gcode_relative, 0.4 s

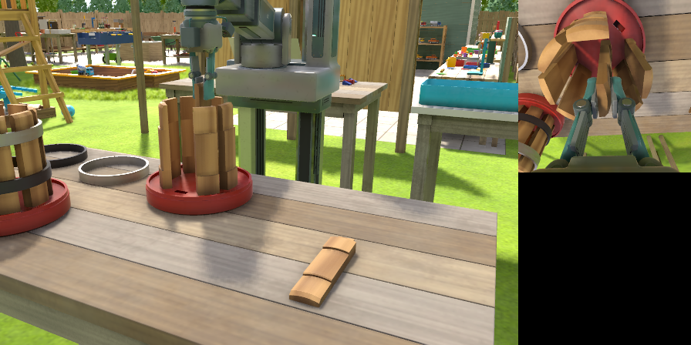R 681 150 227, 0 0 -100, 6 100 0, 13. Base. Camera 1505 651 372, -86 -39 -32, -42 91 0

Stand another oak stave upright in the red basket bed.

G91 G1 X7.4 Y-3.7 Z-0.7 A0.0 B0.0 C-16.0 S0.3
